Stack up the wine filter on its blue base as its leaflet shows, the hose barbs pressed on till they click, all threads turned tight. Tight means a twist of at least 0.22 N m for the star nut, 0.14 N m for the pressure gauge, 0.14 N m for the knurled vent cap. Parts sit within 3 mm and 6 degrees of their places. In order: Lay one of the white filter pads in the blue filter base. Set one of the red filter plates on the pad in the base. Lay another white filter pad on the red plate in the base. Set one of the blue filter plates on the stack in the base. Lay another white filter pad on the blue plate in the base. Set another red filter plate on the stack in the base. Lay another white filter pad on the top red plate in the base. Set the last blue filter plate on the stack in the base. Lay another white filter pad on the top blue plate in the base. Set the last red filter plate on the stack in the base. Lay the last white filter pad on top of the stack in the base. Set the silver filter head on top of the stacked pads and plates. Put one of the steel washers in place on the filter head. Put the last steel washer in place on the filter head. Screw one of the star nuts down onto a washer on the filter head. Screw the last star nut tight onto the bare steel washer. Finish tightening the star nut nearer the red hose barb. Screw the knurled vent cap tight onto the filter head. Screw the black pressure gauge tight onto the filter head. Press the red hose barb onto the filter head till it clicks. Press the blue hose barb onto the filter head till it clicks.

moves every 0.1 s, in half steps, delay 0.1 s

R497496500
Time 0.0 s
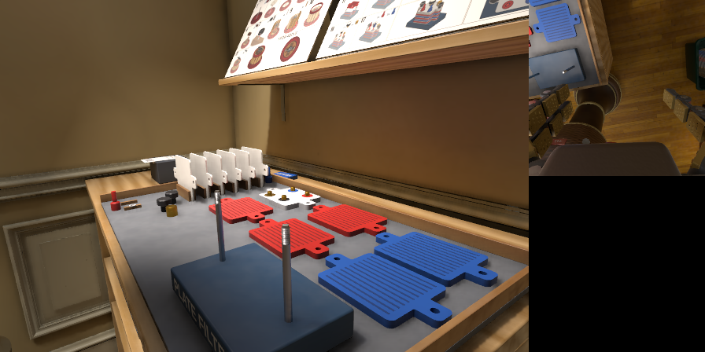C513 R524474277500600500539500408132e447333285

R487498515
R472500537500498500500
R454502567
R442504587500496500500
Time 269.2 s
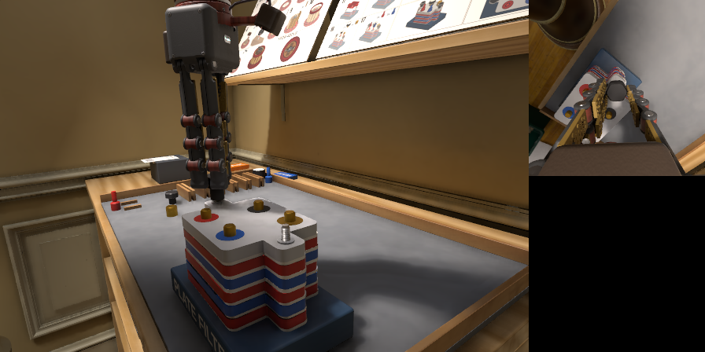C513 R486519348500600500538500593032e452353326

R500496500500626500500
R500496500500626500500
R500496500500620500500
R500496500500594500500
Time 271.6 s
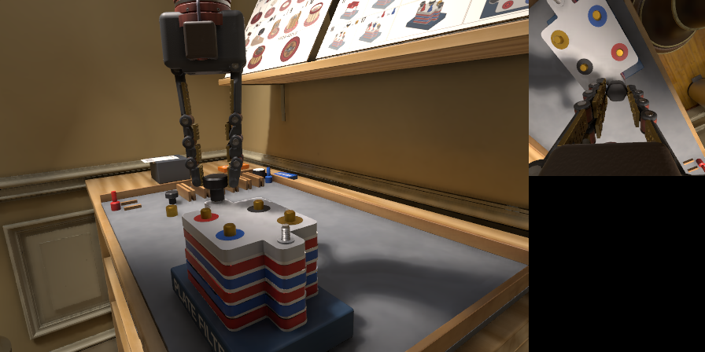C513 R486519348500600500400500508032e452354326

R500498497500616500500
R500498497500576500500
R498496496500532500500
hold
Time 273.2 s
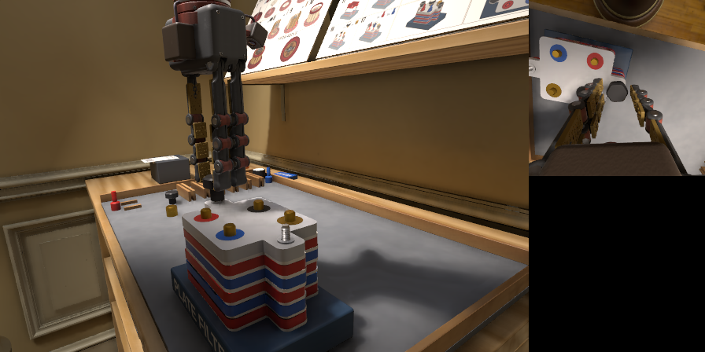C513 R486519348500600500427500569042e452354326

R498496496500426500500
R498496496500390500500
R498496496500378500500
R500498497501376501500
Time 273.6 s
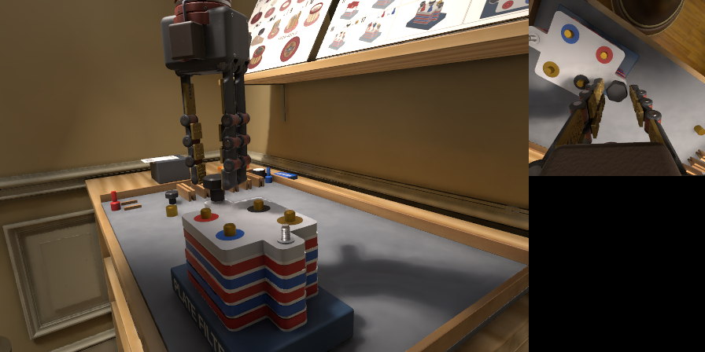C513 R486519348500600500405500531040e452354326

R500498497501376501500
R500498497500376500500
R500496497500376500500
R499496499500376500500
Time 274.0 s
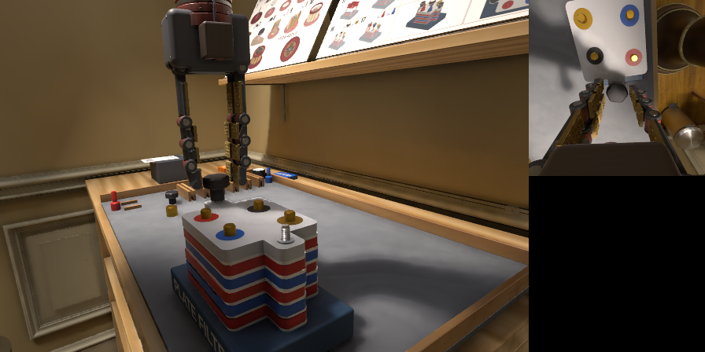C513 R486520348500600500415500447040e452354326

R500496497501376501500
R498498496501376501500
R500498497500376500500
R500498497500376500500
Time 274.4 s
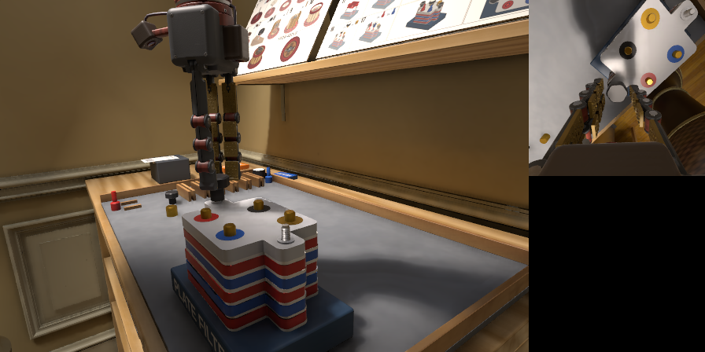C513 R486519348500600500487500401040e452354326

R500496497500376500500
R500496497501376501500
R499496499501374501500
R499496499500374500500
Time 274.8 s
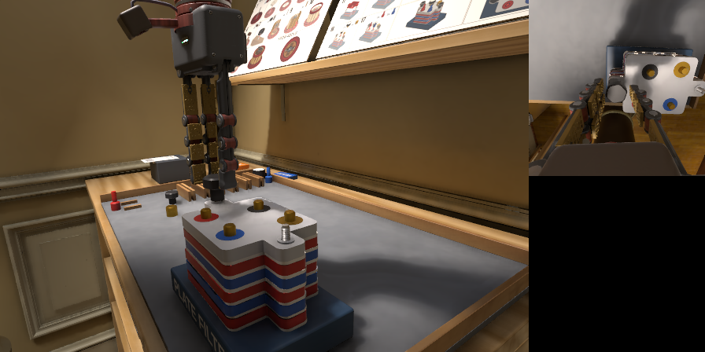C513 R486519348500600500568500427040e452354326

R500498497501376499500
R498498496500376500500
R498498496500376500500
R499496499500376500500
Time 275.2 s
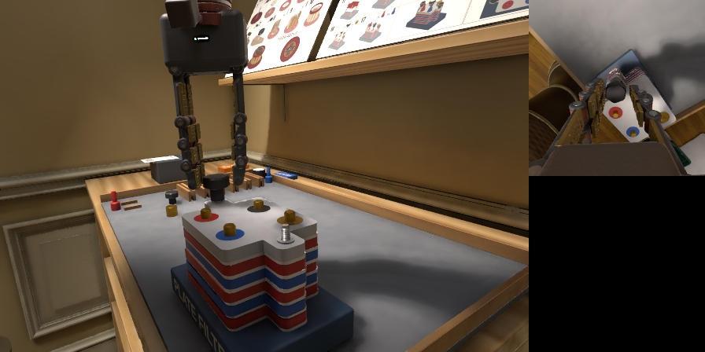C513 R486520348500600500600500506040e452354326

R499496499501376501500
R497496497501376501500
R497498497500376500500
R497498497501376499500
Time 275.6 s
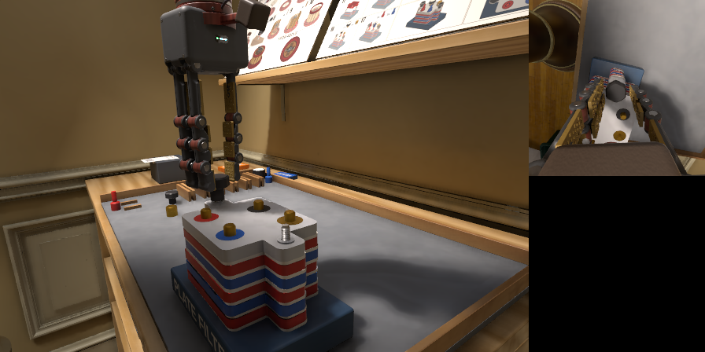C513 R486519348500600500550500587040e452354326

R499496499500376500500
R500496497500402500484
R500496497500448500500
hold
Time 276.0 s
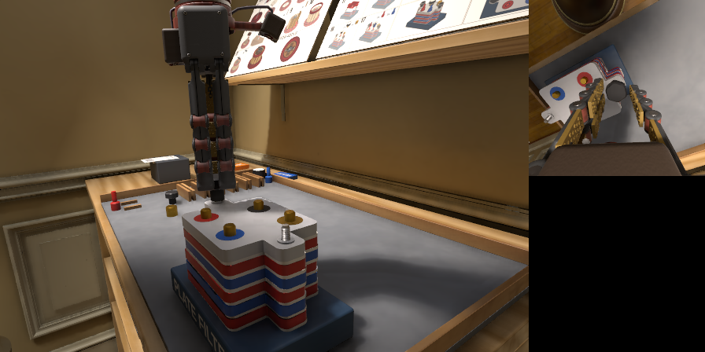C513 R486519348500600500481500598040e452354326

hold
hold
hold
hold
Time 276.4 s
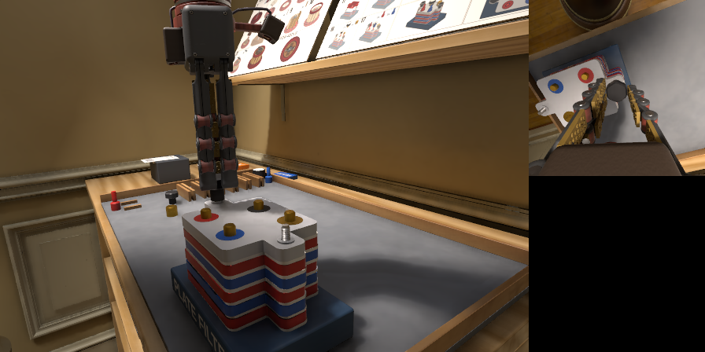C513 R486519348500600500474500597033e452354326

hold
hold
hold
R499498499500526500500
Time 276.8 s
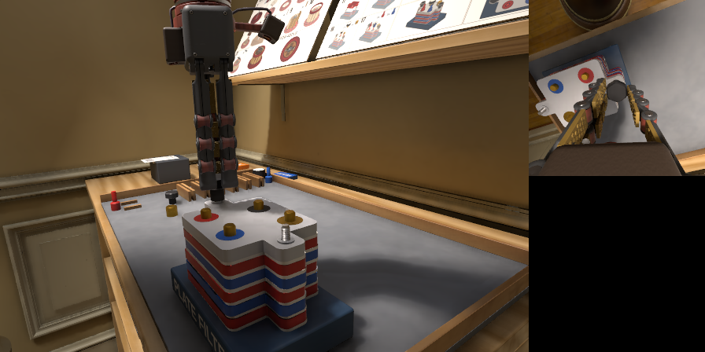C513 R486519348500600500475500597032e452354326

R499498499500572500500
R499498499500610500500
R499498499500624500500
R499498499500608500500
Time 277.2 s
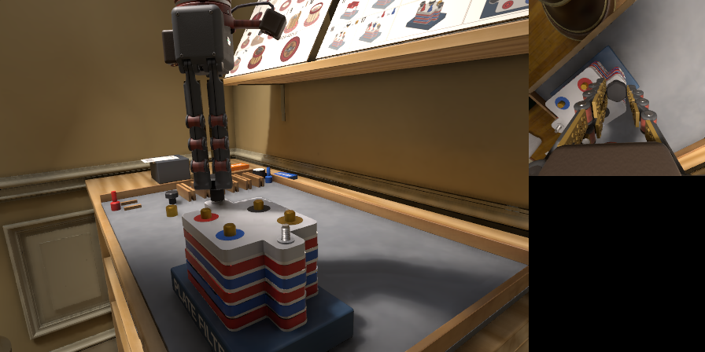C513 R486519348500600500517500599032e452354326

R499498499500576500500
R500498500500552500500
R500498500500544500500
R500498500500542500500
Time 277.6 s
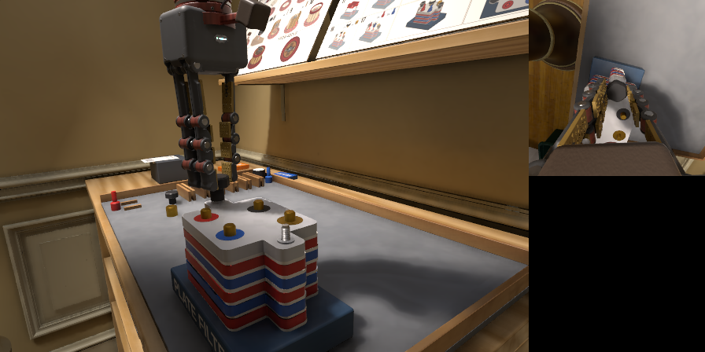C513 R486519348500600500569500572032e452354326

R500498500500542500500
R500498500500560500500
R500498500500592500500
R500498500500616500500
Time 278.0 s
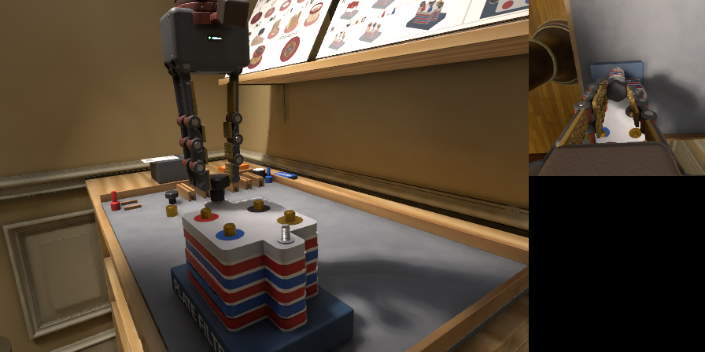C513 R486519348500600500589500546032e452354326

R500498500500624500500
R501498499499624499500
R501498499499626499500
R501498499501626499500
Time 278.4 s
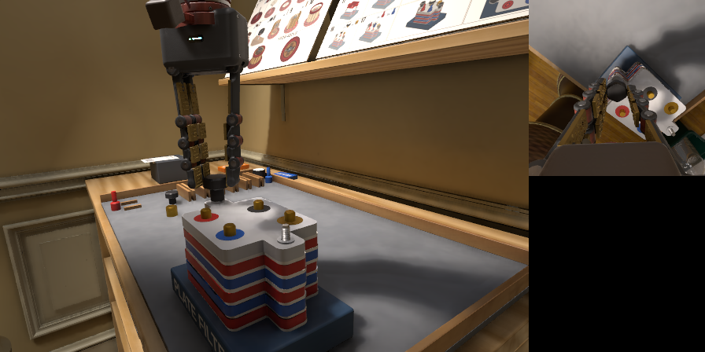C513 R486519348500600500594500465032e452354326

R501498499500626497500
R501498499500626497500
R501498499499626499500
R501498499499608499500
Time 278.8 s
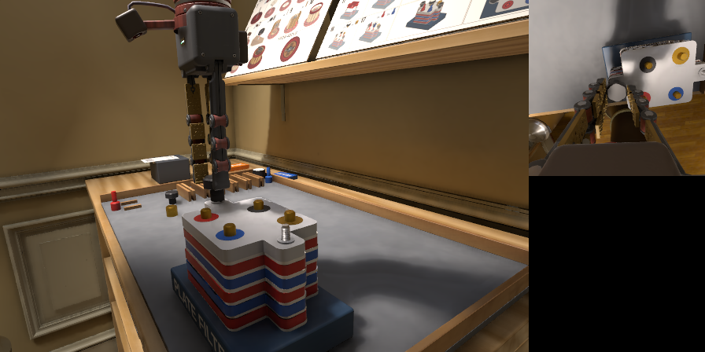C513 R486520348499600500532500405032e452354326

R501498499499576499500
R503498497499552499500
R503498497499544499500
R503498497499542499500
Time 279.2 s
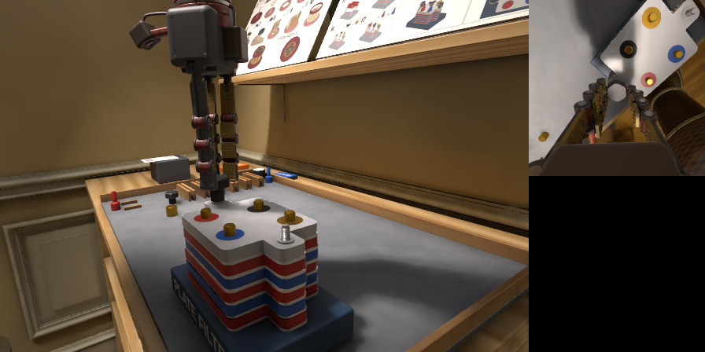C513 R486520348499600500474500403032e452354326

R501498496499542499500
R501498496499560499500
R500498497499590499500
R500498497497614500500
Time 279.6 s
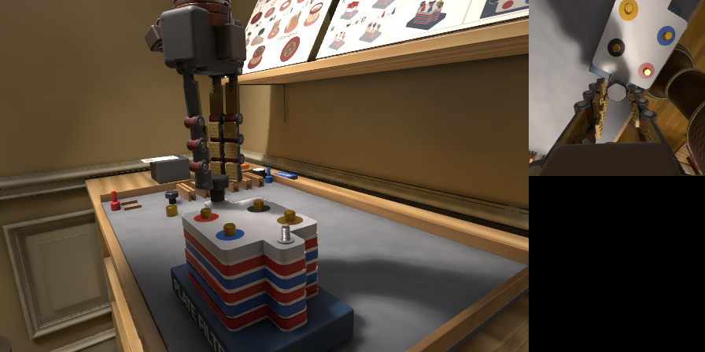C513 R486520348500600500443500418032e452354326

R500498497497624500500
R500498497500624500500
R500498497500624500500
R500498497500608500500
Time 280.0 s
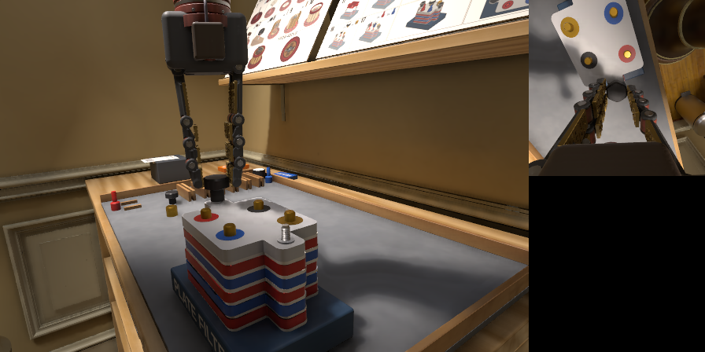C513 R486520348500600500401500486032e452354326

R500498497500576500500
R500498497500552500500
R500498497500542500500
R500498497500540500500
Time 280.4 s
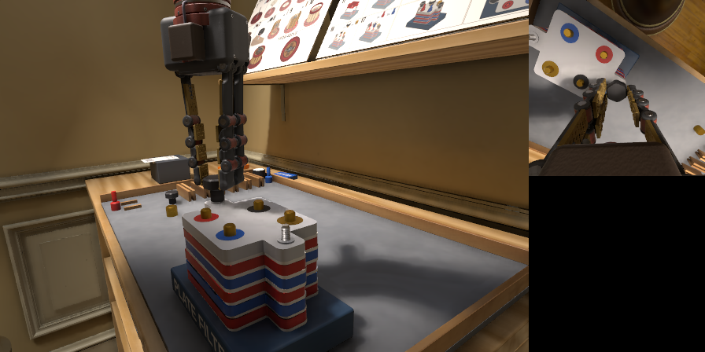C513 R486520348500600500410500544032e452354326

R500498497500540500500
R500498497500532500500
R500498497500518500500
hold
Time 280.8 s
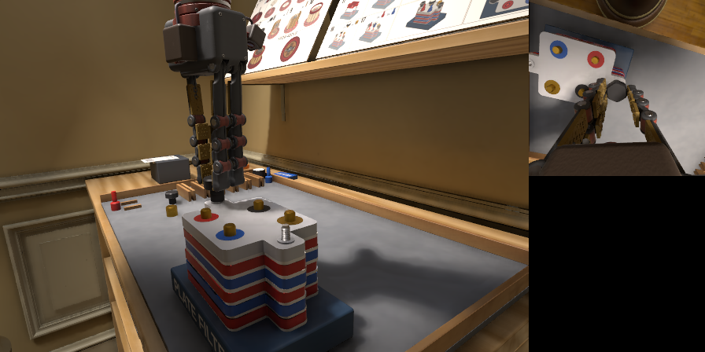C513 R486520348500600500426500567032e452354326

hold
R500498497500500500510
R500498497500500500508
hold
hold
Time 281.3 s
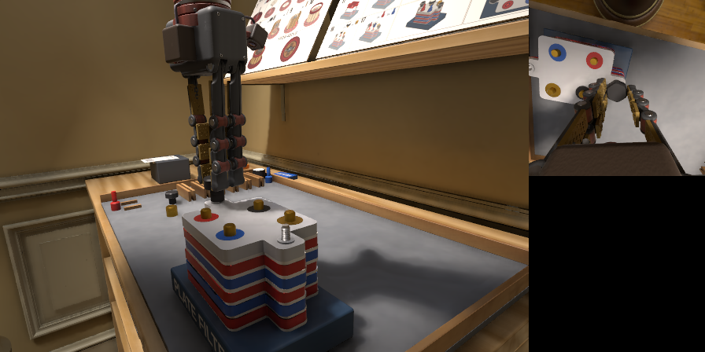C513 R486520348500600500427500569032e452354326

hold
hold
R497496497500492500500
R497496497500452500500
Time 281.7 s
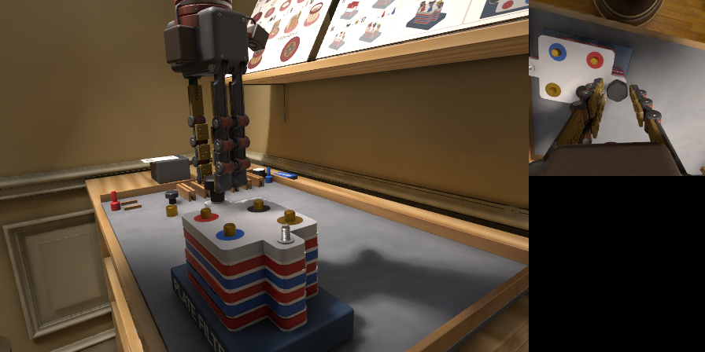C513 R486520348500600500427500569040e452354326

R497496497500408500500
R498498496500382500500
R498498496500378500500
R500498497501378501500
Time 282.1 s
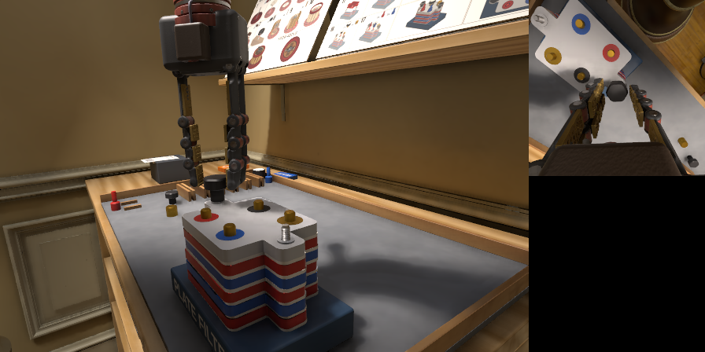C513 R486520348500600500401500511040e452354326

R500496497501378501500
R500496497500378500500
R498496496500378500500
R497496497500378500500
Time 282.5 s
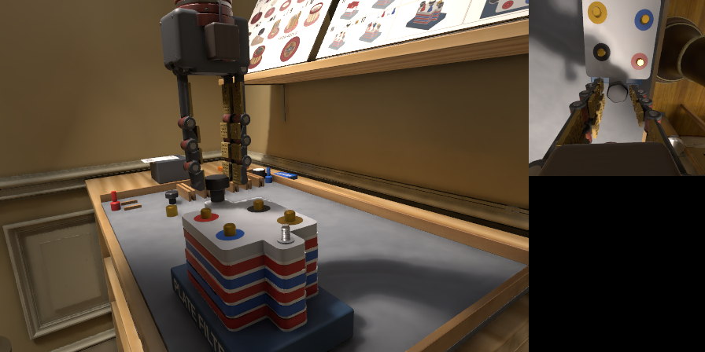C513 R486520348500600500427500432040e452354326

R500498497500378500500
R500498497500378500500
R500498497500378500500
R500496497501378501500
